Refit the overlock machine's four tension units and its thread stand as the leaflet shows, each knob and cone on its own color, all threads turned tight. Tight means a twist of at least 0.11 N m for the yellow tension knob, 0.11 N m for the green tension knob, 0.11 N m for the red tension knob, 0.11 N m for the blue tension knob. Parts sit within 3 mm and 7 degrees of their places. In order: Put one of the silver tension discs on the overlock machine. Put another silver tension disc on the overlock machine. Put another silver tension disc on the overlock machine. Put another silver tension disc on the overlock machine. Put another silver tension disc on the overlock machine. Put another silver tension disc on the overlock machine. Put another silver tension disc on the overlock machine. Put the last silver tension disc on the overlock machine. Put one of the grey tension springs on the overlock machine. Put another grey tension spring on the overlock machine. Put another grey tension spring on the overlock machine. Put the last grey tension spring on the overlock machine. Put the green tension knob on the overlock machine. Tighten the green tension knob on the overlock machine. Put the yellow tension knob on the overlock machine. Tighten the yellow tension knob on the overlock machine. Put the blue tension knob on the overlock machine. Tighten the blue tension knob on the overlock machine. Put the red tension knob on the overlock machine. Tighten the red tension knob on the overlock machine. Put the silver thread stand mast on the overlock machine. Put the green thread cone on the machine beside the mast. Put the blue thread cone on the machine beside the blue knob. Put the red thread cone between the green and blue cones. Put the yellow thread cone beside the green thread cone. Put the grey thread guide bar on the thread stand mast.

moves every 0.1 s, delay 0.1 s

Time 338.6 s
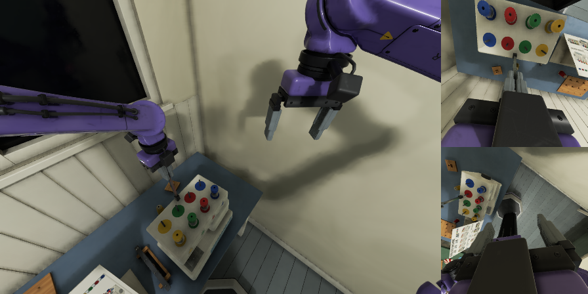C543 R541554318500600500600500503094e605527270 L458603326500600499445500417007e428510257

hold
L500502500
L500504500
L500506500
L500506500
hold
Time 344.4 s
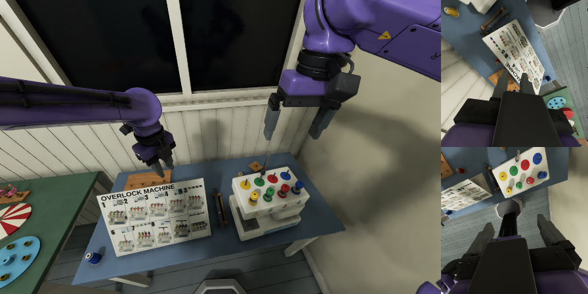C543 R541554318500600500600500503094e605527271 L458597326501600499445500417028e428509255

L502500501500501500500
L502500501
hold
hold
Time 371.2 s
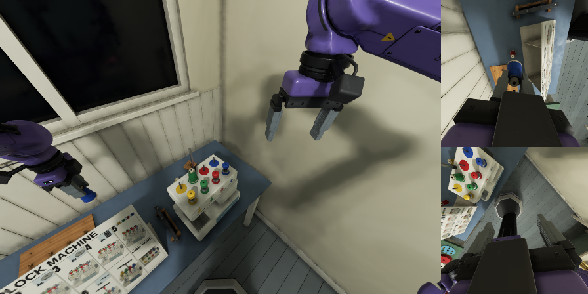C543 R542554317500600500600500503094e606527268 L387612316499600499539500408028e419511255

B500500469
B500500480
R498499500 L498500499 B500500490
hold
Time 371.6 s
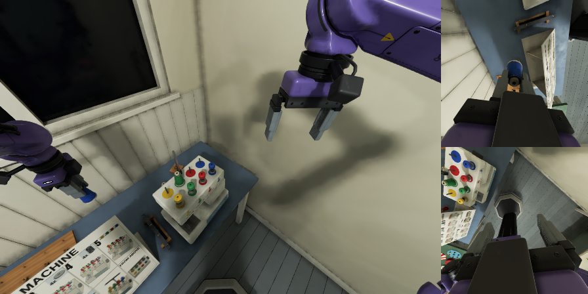C543 R542554318500600500600500503094e605527270 L387612316499600499539500408028e418511254

L499500499
R499500500
L500500499
hold
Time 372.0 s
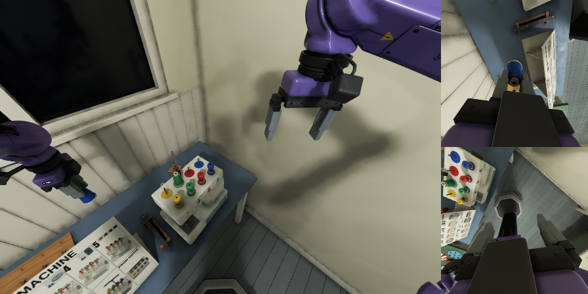C543 R541554318500600500600500503094e605527270 L386612316499600499539500408028e418511253

hold
L508498512500499500500
L516497525
L528498541500497500500
L537500550500497500500
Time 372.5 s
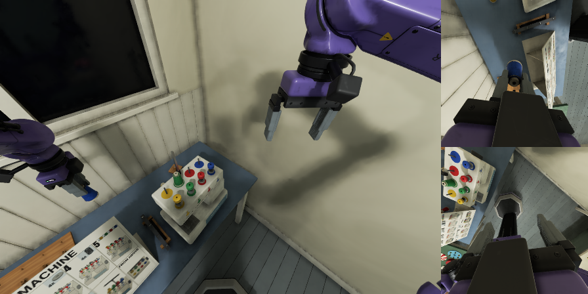C543 R541554318500600500600500503094e605527270 L389611321499600499540500408028e420512258

L544502555501496500500
L548503555501496500500
L551503552501495499500
L553503550501495499500
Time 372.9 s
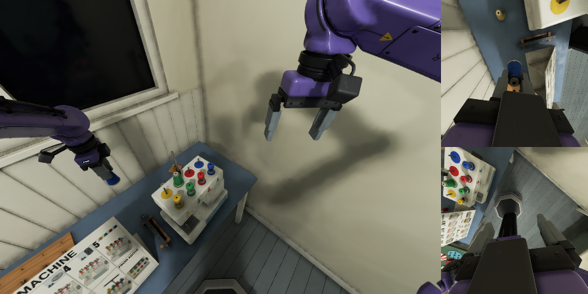C543 R541554318500600500600500503094e605527270 L403612338499600499544499410028e426516270

L556503547501495499500
L558503546501495500500
L560503543501495500500
L561503541501494500500
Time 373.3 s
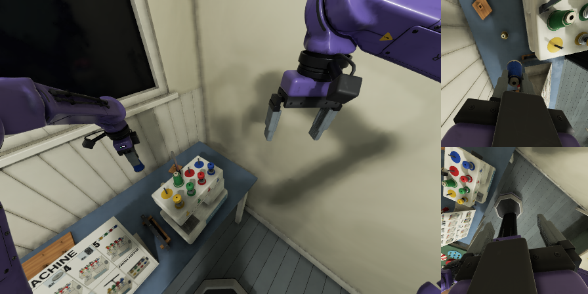C543 R541554318500600500600500503094e605527270 L421613354499600499550500413028e435522281

L563504537501494499500e533523525
L564504534501494499500
L566504529501494499500
L569504525501494500500
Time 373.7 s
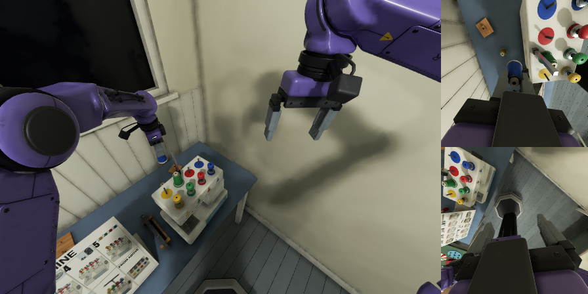C543 R541554318500600500600500503094e605527270 L442614366500600499555500417028e446529289

L570505517501495500500
L570505510500495500500e524519510
L561507503500496499500e514514507
L547507499500496499500e508509505
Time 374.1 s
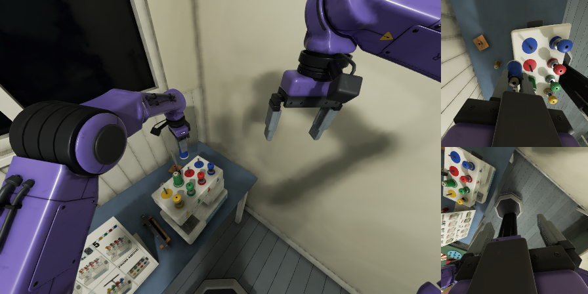C543 R541554318500600500600500503094e605527270 L465616372499600500560500420028e455536293

L528506497e505504502
hold
hold
hold
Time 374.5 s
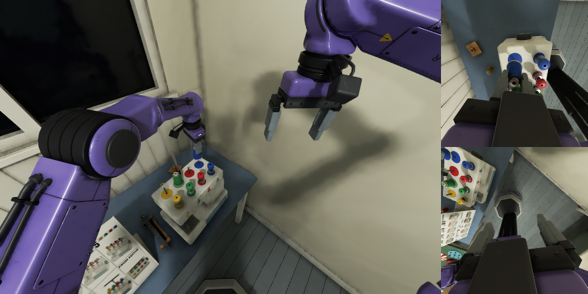C543 R541554318500600500600500503094e605527270 L475618371500600500563500422028e456538293

hold
L500503500
L499506500
L499510500
L499513500e496505503
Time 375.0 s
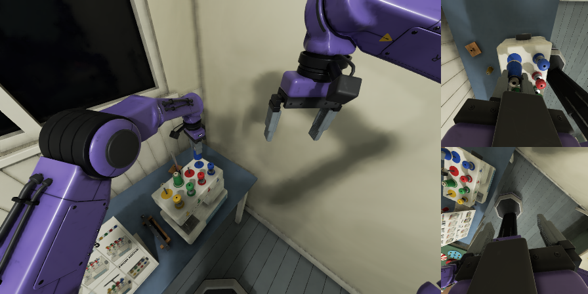C543 R541554318500600500600500503094e605527270 L475619371500600500563500422028e456538294

L500519500e494507506
L500525500e495510507
L500527500e498510507
L500525500
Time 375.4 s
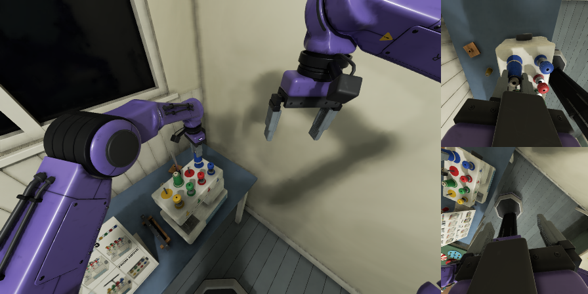C543 R541554318500600500600500503094e605527270 L475625371500600500562500422028e455541296

L500516500
hold
hold
hold
